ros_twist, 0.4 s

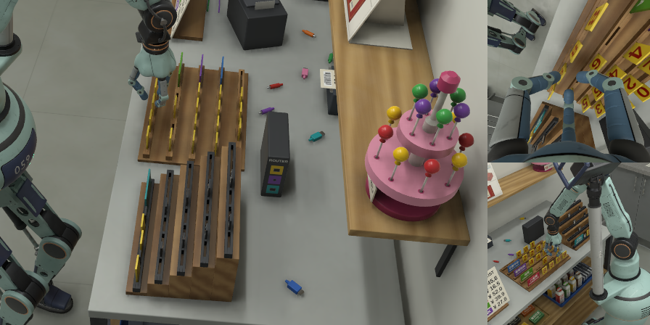R 302 222 932, 0 0 -100, 96 29 0, 29, tips 0 -23 146, 19 11 146, -19 11 146. Base. Camera 804 -989 2132, -14 67 -73, 94 32 11

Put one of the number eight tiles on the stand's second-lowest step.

twist: {linear: {x: -0.028, y: 0.069, z: -0.047}, angular: {x: 0.00, y: 0.00, z: 0.00}}
gripper: {position: 0.029}
thumb: {thumb_x: 0.000, thumb_y: 0.000, thumb_z: 0.000}
index: {index_x: 0.000, index_y: 0.000, index_z: 0.000}
middle: {middle_x: 0.000, middle_y: 0.000, middle_z: 0.000}
cmd_vel: {linear: {x: 0.000, y: 0.000}, angular: {z: 0.000}}
